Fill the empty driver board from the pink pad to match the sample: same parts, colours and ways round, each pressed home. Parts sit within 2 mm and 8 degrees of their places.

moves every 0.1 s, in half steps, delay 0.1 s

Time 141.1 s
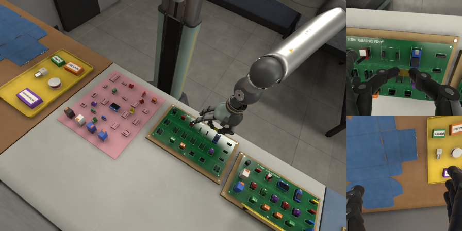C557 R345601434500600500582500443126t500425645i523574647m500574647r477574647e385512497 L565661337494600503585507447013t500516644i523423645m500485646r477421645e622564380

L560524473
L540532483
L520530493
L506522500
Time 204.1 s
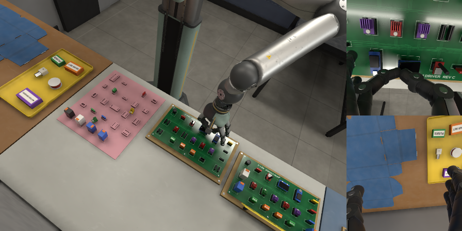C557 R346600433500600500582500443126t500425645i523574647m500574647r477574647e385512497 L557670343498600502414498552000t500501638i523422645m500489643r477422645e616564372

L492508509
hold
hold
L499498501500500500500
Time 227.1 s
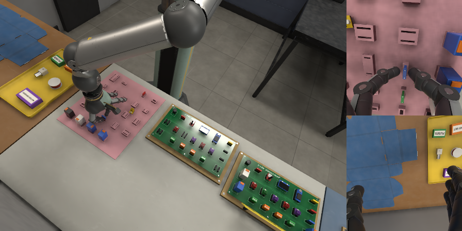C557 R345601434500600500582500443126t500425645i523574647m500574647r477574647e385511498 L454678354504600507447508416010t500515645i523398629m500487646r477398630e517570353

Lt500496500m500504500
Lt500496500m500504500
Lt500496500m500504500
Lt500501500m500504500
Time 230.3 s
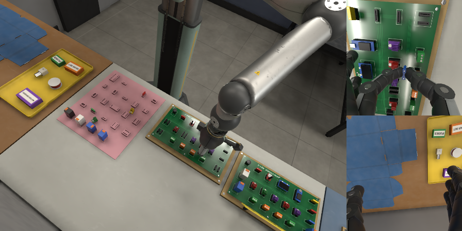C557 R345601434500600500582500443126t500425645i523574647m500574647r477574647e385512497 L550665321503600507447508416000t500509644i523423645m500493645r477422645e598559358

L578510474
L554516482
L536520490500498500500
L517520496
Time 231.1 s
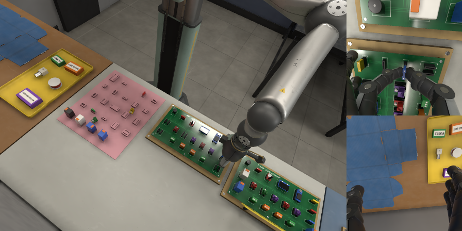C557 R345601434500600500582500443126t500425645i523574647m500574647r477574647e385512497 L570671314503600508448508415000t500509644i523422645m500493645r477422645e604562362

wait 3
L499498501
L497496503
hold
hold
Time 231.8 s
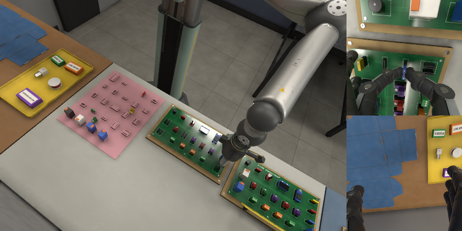C557 R345601434500600500582500443126t500425645i523574647m500574647r477574647e385512497 L569671314503600507448508415000t500509644i523422645m500493645r477422645e604562362

hold
L501498501501500499500
L500496500504502496500
L500496500504502496500
L500502503
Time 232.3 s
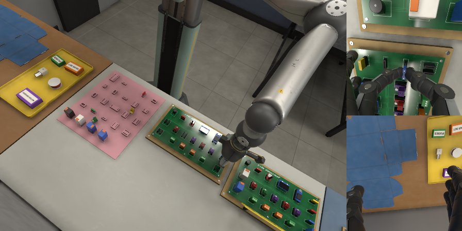C557 R346601434500600500582500443126t500425645i523574647m500574647r477574647e385512497 L569671314505599509447510416000t500509644i523422645m500493645r477422645e603562361

L502508504
L502510504
L501510501
L502512504
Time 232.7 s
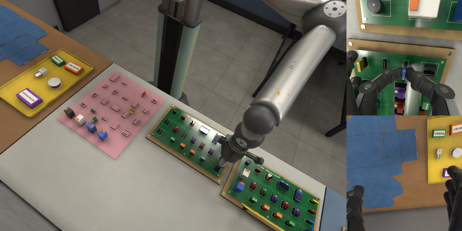C557 R345601434500600500582500443126t500425645i523574647m500574647r477574647e385511497 L569672314505599509447511416000t500508644i523422645m500493645r477422645e601562360

L502516504
L502516504
L503518506
L505518507
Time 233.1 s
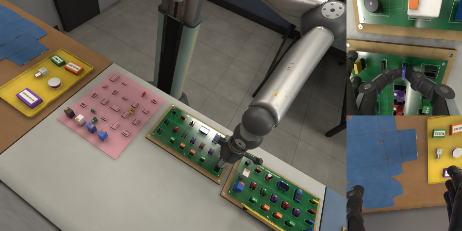C557 R345601434500600500582500443126t500425645i523574647m500574647r477574647e385512497 L569674314505599509447511416000t500508643i523422645m500493645r477422645e601563360

L505522507
hold
L501500501
L503498503
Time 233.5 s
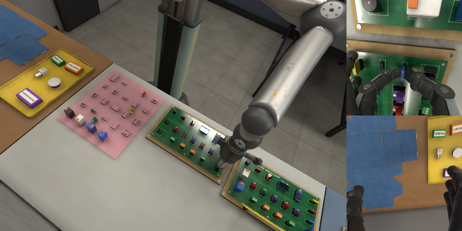C557 R345601434500600500582500443126t500425645i523574647m500574647r477574647e385512497 L569674314505599509447510416000t500507642i523422645m500492645r477422645e601563359

hold
hold
hold
hold
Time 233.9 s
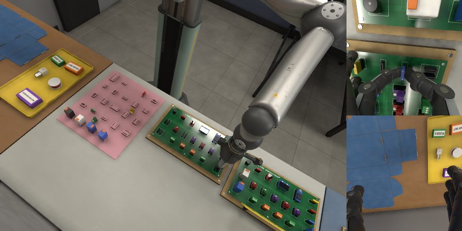C557 R345601434500600500582500443126t500425645i523574647m500574647r477574647e385512497 L569674314505599509447511416000t500507643i523422645m500492646r477422645e601563360

L503502506t500488494m500522488
L503504506t500496498m500507497
Lt500501500m500499500
L502502504
L502500504t500501500
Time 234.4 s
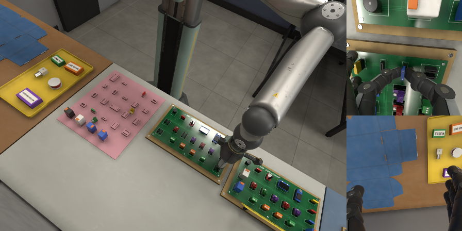C557 R345601434500600500582500443126t500425645i523574647m500574647r477574647e385512497 L569674314505599509447511416000t500508643i523422645m500492646r477422645e601563360

L502498504t500501500m500499500
L502492504t500503500m500497500
L502484504
L500474503m500498500
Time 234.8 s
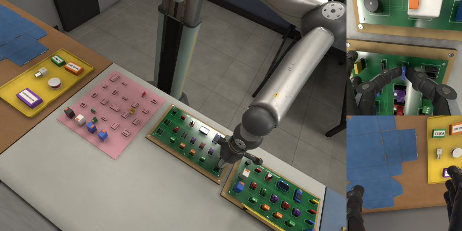C557 R345601434500600500582500443126t500425645i523574647m500574647r477574647e385512497 L569673314505599510447511416003t500511643i523422645m500490646r477422645e601563360

L494464503
L478458507
L458456510t500501501i500488494m500499500r500488494
L431464516t500502501i500486492r500484491
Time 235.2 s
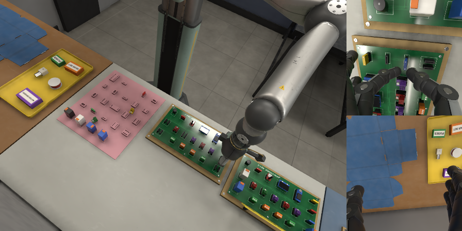C557 R346601434500600500582500443126t500425645i523574647m500574647r477574647e385511497 L568668315505599509447511416007t500512643i523422645m500488646r477422645e603561361

L409476520499500501500t500503501i500483490m500498500r500482488
L392488526t500503501i500485490r500486490e448490468
L381494529i500488492r500490492e432490462
L375496530499500501500e416492461
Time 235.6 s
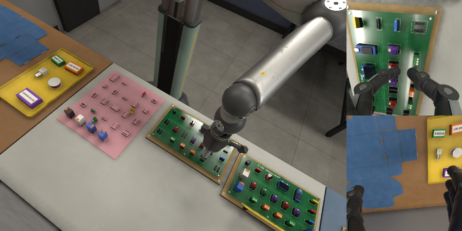C557 R345601434500600500582500443126t500425645i523574647m500574647r477574647e385512497 L549661319505600509447510416010t500514644i523405635m500486646r477404634e596559357

L377496528i500497497
L377496528499500501500
L378498529499500501500i500497497r500499499
L377498528
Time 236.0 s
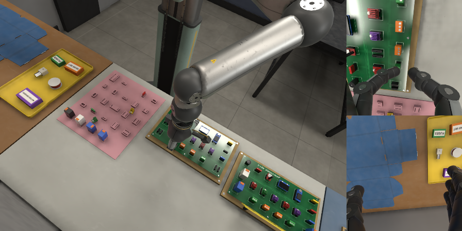C557 R345601434500600500582500443126t500425645i523574647m500574647r477574647e385511497 L521661325505600508447509416012t500515644i523400632m500486646r477398630e578558349

L377498528499500501500
L379498528497500503500e395500490
L377498528
L379498528i500496496
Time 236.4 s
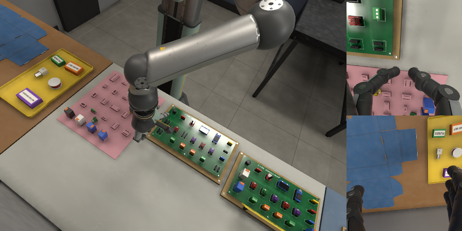C557 R345601434500600500582500443126t500425645i523574647m500574647r477574647e385511498 L497661330504600507447508415012t500515644i523400632m500486646r477398629e556559345

L378498529499500501500
L381498526
L391498525497498503500
L406500523
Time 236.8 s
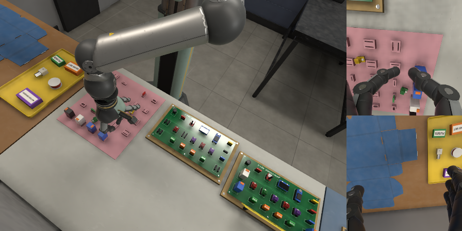C557 R345601434500600500582500443126t500425645i523574647m500574647r477574647e385511498 L467660336504600506447507415012t500515644i523400631m500486646r477398629e531561348

L423502519
L441510514
L465516509
L485520505
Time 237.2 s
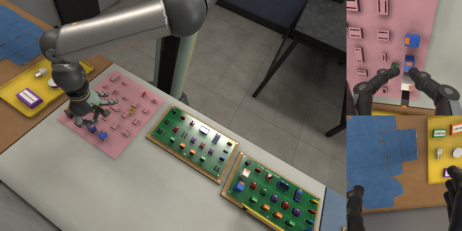C557 R345601434500600500582500443126t500425645i523574647m500574647r477574647e385511498 L449662341503600505448506415012t500515644i523400631m500486646r477398629e514563354

L499516501
L503508500499500501500
hold
hold
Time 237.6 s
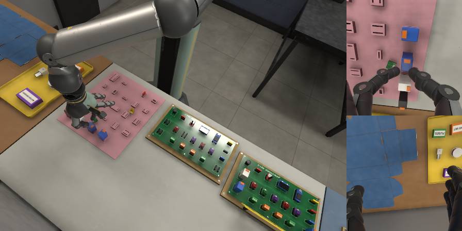C557 R345601434500600500582500443126t500425645i523574647m500574647r477574647e385511498 L446665341503600505448506415012t500515644i523400631m500486646r477398629e511566356

hold
hold
L506500500
hold
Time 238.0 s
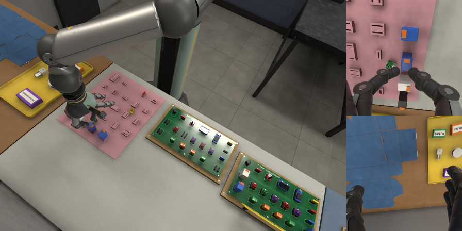C557 R345601434500600500582500443126t500425645i523574647m500574647r477574647e385511498 L446665341502600505448505415012t500515644i523400631m500486646r477398629e511566356

hold
L504498501
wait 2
Lt500505500m500496500
Lt500508500m500492500
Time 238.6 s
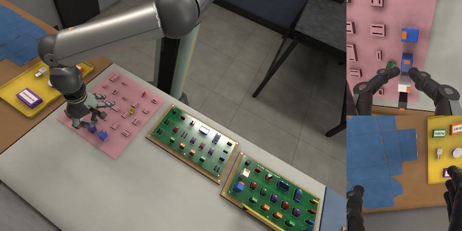C557 R345601434500600500582500443126t500425645i523574647m500574647r477574647e385511498 L446665341502600505448505415012t500515644i523400631m500486646r477398629e511566355

Lt500508500
hold
hold
hold
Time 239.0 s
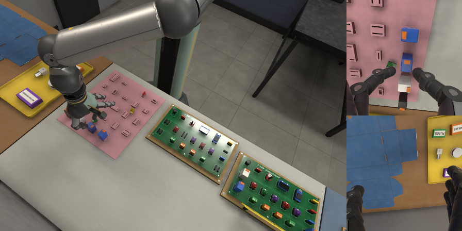C557 R345601434500600500582500443126t500425645i523574647m500574647r477574647e385511498 L446665341502600505448505415026t500523645i523400631m500479646r477398629e511566355

L504498501
hold
L503506500500502500500
L500520500
L499532501500502500500
L500534500
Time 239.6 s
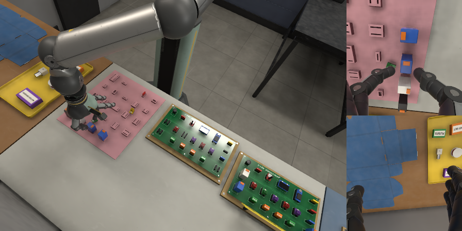C557 R345601434500600500582500443126t500425645i523574647m500574647r477574647e385511498 L446667341502600505447505415028t500524645i523400631m500478646r477398629e511567356

L501528499
L503520503
L503512503
hold
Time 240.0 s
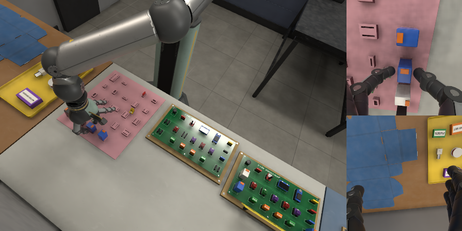C557 R345601434500600500582500443126t500425645i523574647m500574647r477574647e385511498 L446674341503600505447506416028t500524645i523400631m500478646r477398629e509571358

hold
hold
Lt500497500i500497498m500503500
Lt500496500m500504500
hold
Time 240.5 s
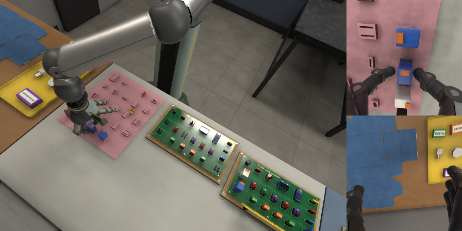C557 R345601434500600500582500443126t500425645i523574647m500574647r477574647e385511498 L446675341503600505447505416028t500524645i523400631m500478646r477398629e509572358

Lt500496500m500504500
Lt500496500m500504500
Lt500496500m500504500
Lt500501500m500500501
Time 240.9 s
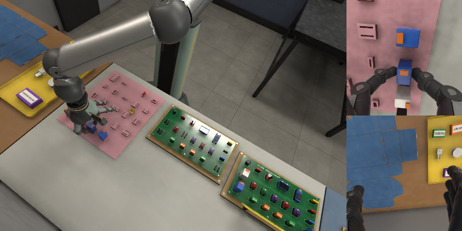C557 R345601434500600500582500443126t500425645i523574647m500574647r477574647e385511498 L446675341502600505447505416019t500519645i523398629m500483646r477398629e509572358

Lt500493497i500502502m500512495r500502502
Lt500485494i500506505m500524489r500506505
Lt500478490m500531483
L504494501i500506505r500506505
L504488501i500506505m500530484r500506505
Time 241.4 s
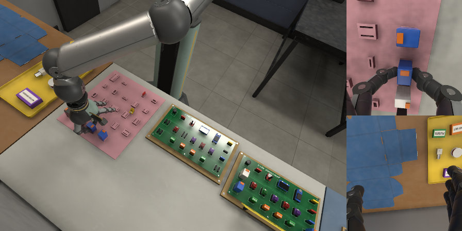C557 R345601434500600500582500443126t500425645i523574647m500574647r477574647e385511498 L446675341502600505447505416015t500518644i523402633m500485646r477402633e509572358

L504478501i500506505r500506505
L506468500i500507505r500507505
L514458497500494500500
L529452492500486500500
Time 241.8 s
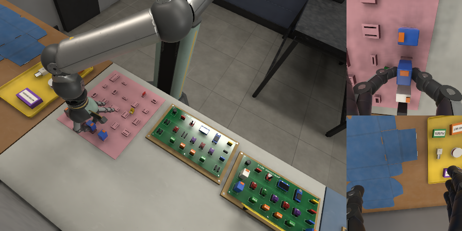C557 R345601434500600500582500443126t500425645i523574647m500574647r477574647e385511498 L446671340503600505447505416015t500518644i523408638m500485646r477408638e510569357

L553452486500476500500i500503502r500503502e551464471
L577458478500466500500e572458466
Re500504492 L599470472501460501500i500503502r500503502e593470466
L613482468501458501500
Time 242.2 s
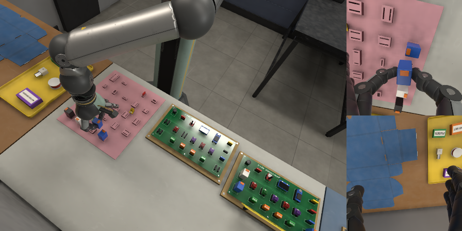C557 R345601434500600500582500443126t500425645i523574647m500574647r477574647e385511498 L456661337502600504462505408015t500517644i523412641m500485646r477412641e522561350

L620492466501458499500i500501500r500501500
L624498465501460499500
L626500466500460500500
L623500466500460500500i500503501r500503501
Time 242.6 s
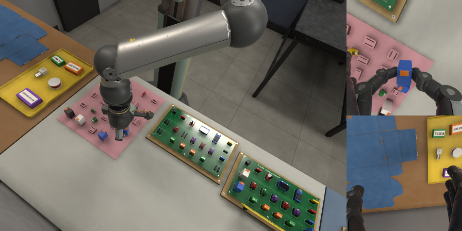C557 R345601434500600500582500443126t500425645i523574647m500574647r477574647e385512498 L482659330500600505493505400015t500517644i523415642m500485646r477415642e548560345

Re498502490 L624498465501458499500i500505502r500505502e602500510
L624498465501458499500e598498514
L622500465500460500500i500505502r500505502e593502520
L623500466500460500500e586502527
